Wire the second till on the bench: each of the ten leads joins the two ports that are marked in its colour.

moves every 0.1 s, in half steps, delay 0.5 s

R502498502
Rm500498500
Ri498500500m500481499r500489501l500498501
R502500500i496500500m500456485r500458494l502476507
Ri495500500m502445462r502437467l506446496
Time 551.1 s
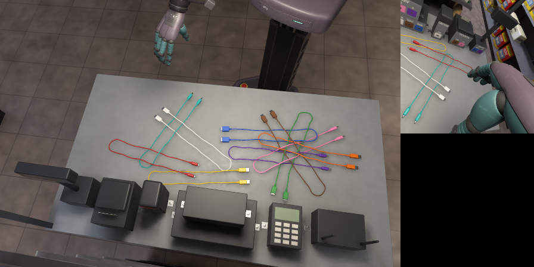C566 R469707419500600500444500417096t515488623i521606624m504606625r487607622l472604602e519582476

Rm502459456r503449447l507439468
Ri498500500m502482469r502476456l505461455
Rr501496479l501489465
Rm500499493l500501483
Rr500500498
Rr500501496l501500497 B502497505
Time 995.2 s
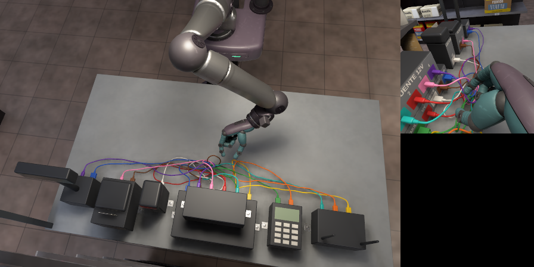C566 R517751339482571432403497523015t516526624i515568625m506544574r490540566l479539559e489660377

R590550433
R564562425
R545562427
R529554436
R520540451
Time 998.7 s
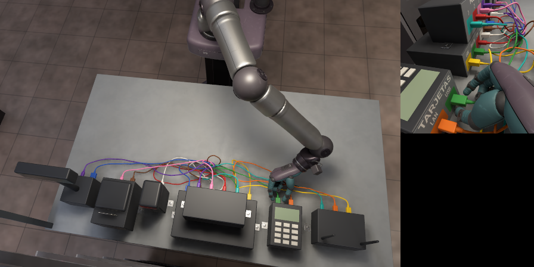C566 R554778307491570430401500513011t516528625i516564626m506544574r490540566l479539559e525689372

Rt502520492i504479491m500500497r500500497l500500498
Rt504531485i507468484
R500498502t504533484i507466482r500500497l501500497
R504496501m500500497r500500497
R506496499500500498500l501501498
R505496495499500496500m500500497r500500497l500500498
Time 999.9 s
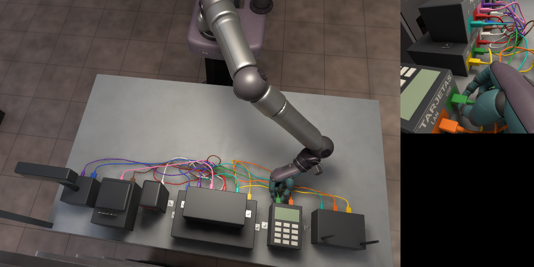C566 R554778307491571430401501514002t515535624i516560625m506544569r491540560l479540555e525689372

R498500482497498495500t506529486i507465482m500501497l500501499
R498500482r500501499l500501499
Rt507530486r500502499
hold
hold
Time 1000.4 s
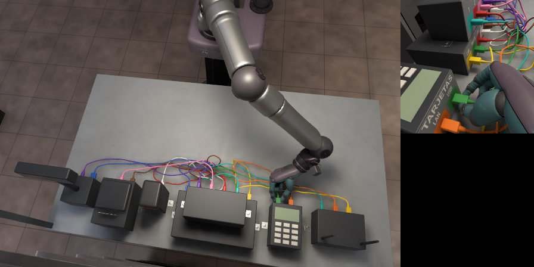C566 R554778306494571430401505514001t513536623i515561626m506544565r490541557l479541552e524689371

R498498482
R500498482
hold
hold
hold
R499500488
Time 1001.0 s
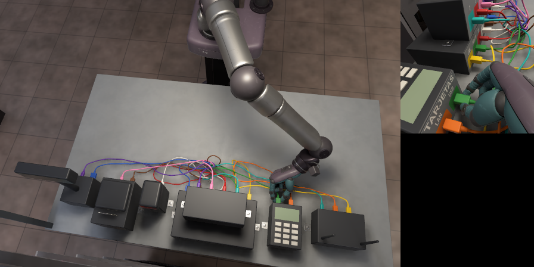C566 R554778305495571430401506514001t511537623i515562626m506545562r490543556l478542551e523688371

R499498494
R500498500
R499498504
hold
R500498502t507531485i507463481
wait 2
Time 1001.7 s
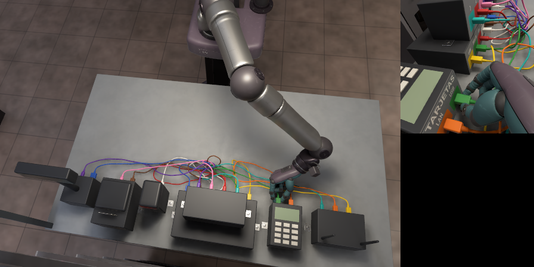C566 R554778305495571429401506514001t511537623i515562626m506545562r490543556l478542551e523688371

Rt507527488i506467484m500499501r500500501l500500501
Rt505512495i503482493m500498504r500499502l500500503
Rt504494500i500500498m500500506r500498505l501498506
Rt503488501i499507499m500499507r500498508l501497507
Rt503487502i499508500r500499507l500499503
Rt501491501i499507500m500500502l500500502
Rt500497500i500503500m500500502r500500503l500500502
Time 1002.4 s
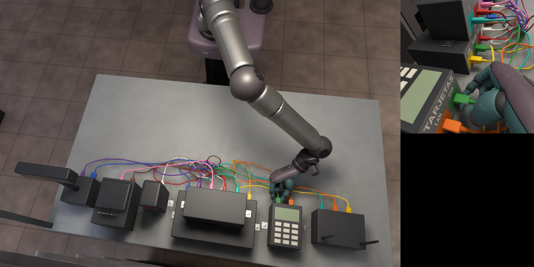C566 R554778306495570429401506513001t512537623i516562626m506545563r490543556l478542551e523688371

Ri500499500m500499503l501499502
R497498507500502500500t499500500m500499503r500500501
R498500517500504502500m500500502
R499500525501508506500
R502502528502512510500m500501501
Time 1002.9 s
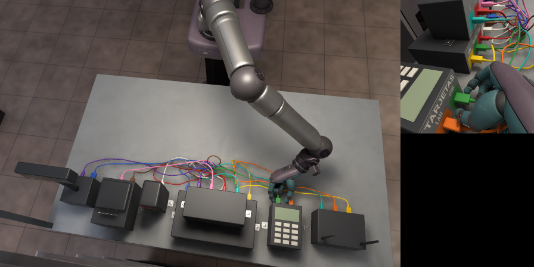C566 R555777306495570429401507513018t516524624i515570625m506544570r490540565l478540558e523688371

R503502524503512512500
hold
hold
hold
hold
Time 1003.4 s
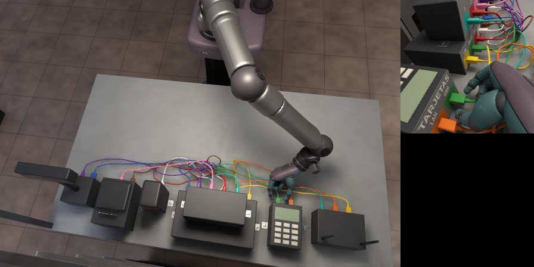C566 R555778309491571430402504517017t515524624i515569625m506543574r490540566l479539559e525689372

hold
R496498501
R494498501500502500500
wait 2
R497498503
hold
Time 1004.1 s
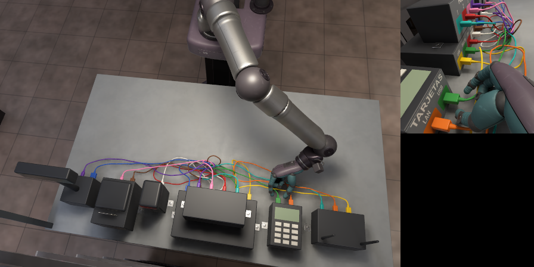C566 R555778310486571431402500520017t515524624i515569625m506543574r490540566l479539559e527690372

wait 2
Rt500504500i500495500
hold
Rt500504500i500495500
Rt500504500i500495500
Ri500495500
Rt500503500i500495500
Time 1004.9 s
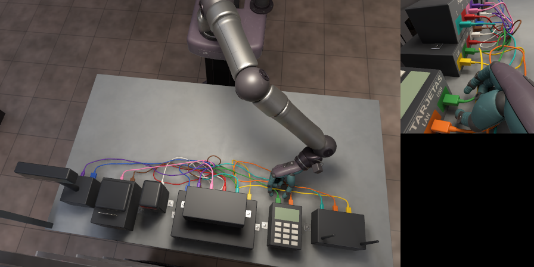C566 R554778310485571431402500521017t515524624i515569625m506543574r490540566l479539559e527690372

Rt500503500i500495500
Rt500504500i501495500
Rt500504500i501494500
Rt500504500i501494500
Rt500504500i501494499
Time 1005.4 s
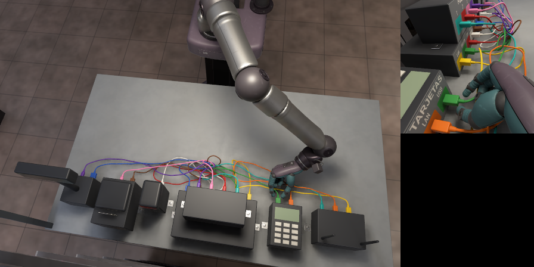C566 R554778310485571431402500521007t515530624i516561626m506543574r490540566l479539559e527690372

Rt500504500i500499499
Rt500502499i501494498
Rt501509497i502488496m500500498r500500498l500500499
Rt501515494i503481493m500500497r500500497l500500497
Rt501517494i503480492m500500497l501500497
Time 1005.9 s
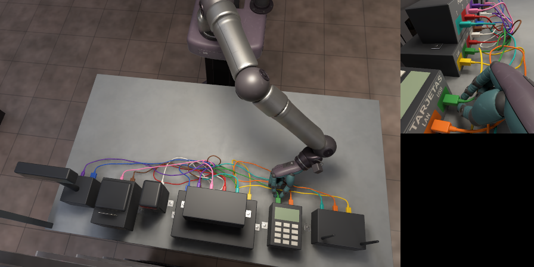C566 R554778310485571431402500521000t515535624i516554626m506543574r490540566l479539559e527690372

Rm500500497r500500497
Rm500500497r500500497l501501497
Rt502516494m500500497r500500497
R502498498i502481492m500500497r500500497l500500498
R503498495m500500497r500500497l500500498
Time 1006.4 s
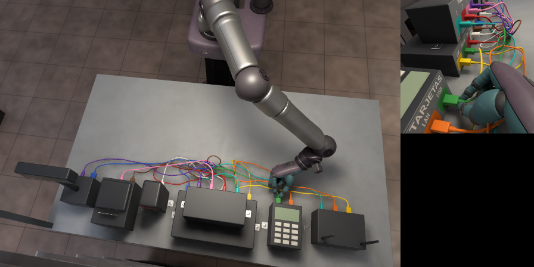C566 R554778310485571431402500521000t515537624i519552626m506544572r490540564l479539557e527690372

R502498491
R500498490m500500497r500501497l500501498
R499498488
R499498486
R497498484m500501498r499501499l500501499
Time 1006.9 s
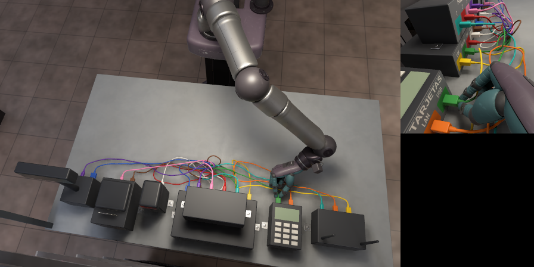C566 R554778310485571431402500521000t515537624i517552626m506544567r490540560l479540554e527690372

R496498482
R495498479
R497498476r500502499l500501500
hold
hold
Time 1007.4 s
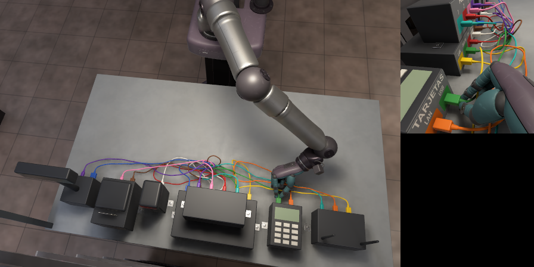C566 R555778309485571431402500521000t513538623i516553626m506544564r490541557l479541552e528691372

hold
R496498482
R497498488
R497498495
R498498498
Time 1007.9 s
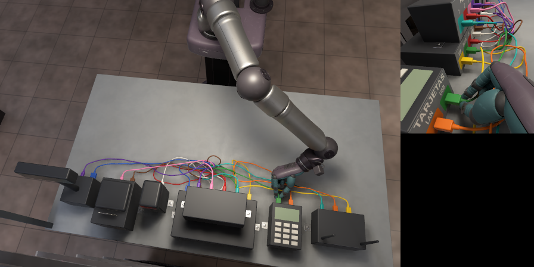C566 R555778309485572432402499522000t513539623i516554626m506545563r490543556l478542551e528692372

R498498502
R499496506
R499496506
hold
hold
hold
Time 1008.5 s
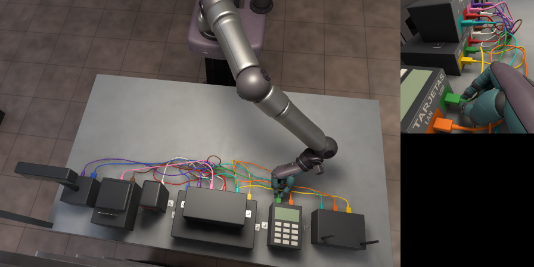C566 R555779309485571431402500521000t514538623i516554626m506545563r490543556l478542551e528691372

Rt502513496i503482493m500500501r500500501
Rt501504498i501493497m500499505r500499502l501498503
Rt501495500i499506499m500498508r500498505l501498506
Rt499492501i496510499m500500506r500498508l501498507
Rt499491501i497511499m500500506
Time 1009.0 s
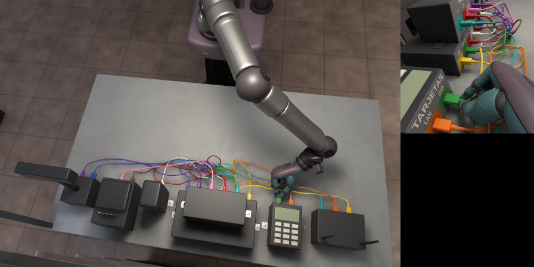C566 R555778310485571431402500521000t514538623i516553626m506545563r490543556l478542551e528691372

Rt499494501m500500505r500499505l500499503
Rt500498500i499503500m500499503r500500502
Rm500500501
R498490509i500499500
R498476521
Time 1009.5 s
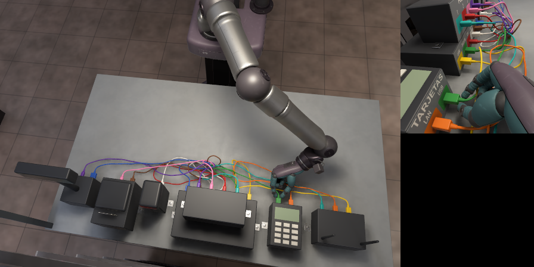C566 R555778310485571431402500521006t515531624i516562625m506544571r490541564l479540558e528691372

R493460534
R482448549
R461446556
R435452557
R418466548
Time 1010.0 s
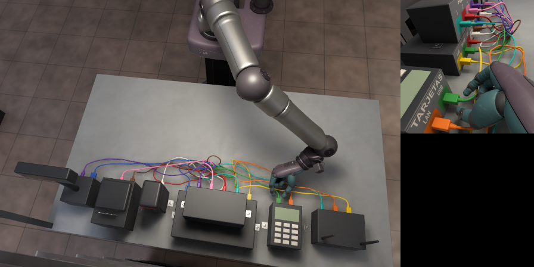C566 R555777311485571431402500521009t515529624i515564625m506543574r490540566l479539559e527689372

R414480537500500500500e428460499
R424492527
R437496520
R456498514
hold
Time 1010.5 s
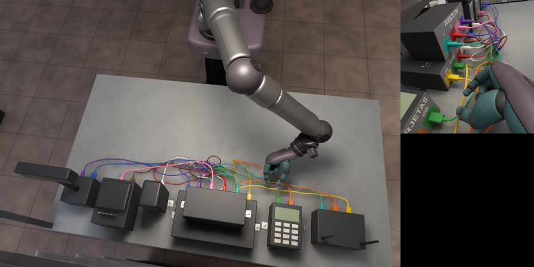C566 R546767321485571431402500521009t515529624i515564625m506543574r490540566l479539559e517676372

hold
hold
hold
R480498504t500497500i500503500
R462496506
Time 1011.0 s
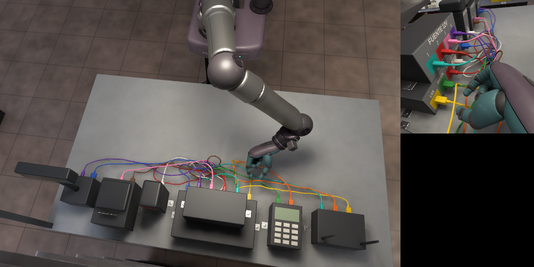C566 R533766325485571431402500521009t515529624i515564625m506543574r490540566l479539559e507672372

R444494506i500503500
R435494504
R439506491
R448520477
R463536463
R477542458
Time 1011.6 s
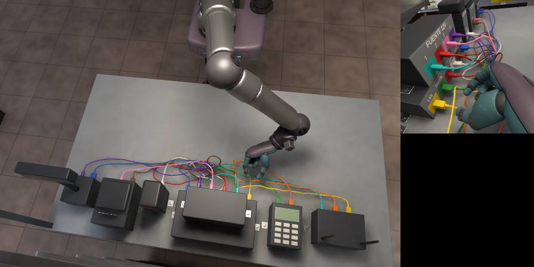C566 R530766325485571431402500521013t515527624i515567625m506543574r490540566l479539559e504670372

R485542458
R490538463
R494530471
R494522481500498500500
R497514495
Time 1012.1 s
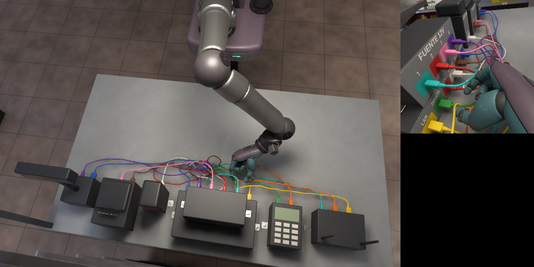C566 R519770321485571431402500521014t515526624i515567625m506543574r490540566l479539559e499672372

R497510507
R499506513
R497506515l501500501
hold
R498502509
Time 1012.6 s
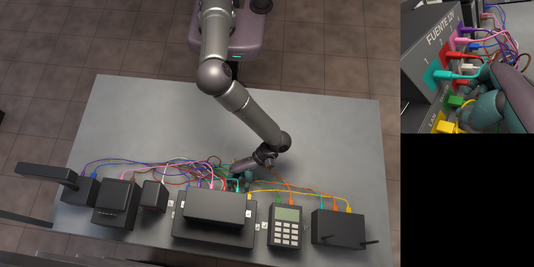C566 R517777314485571431402500521014t515526624i515568625m506543574r490540566l479539559e500678370

hold
hold
Rt498501500
hold
Rt499505500i500496500
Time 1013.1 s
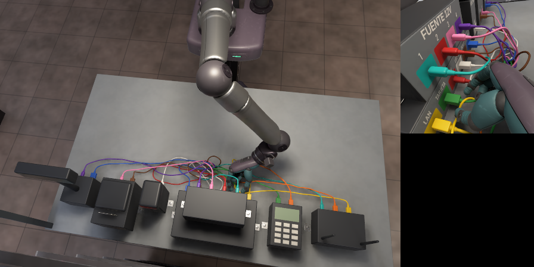C566 R517778316486571431402500520015t516525624i515568625m506543574r490541566l479539560e500678370

hold
Rt499506500i500496500
Rt499507499i500496500
Rt499507499i500496500
Rt498508499i500495500
Rt499502499i501495500
Ri501495500
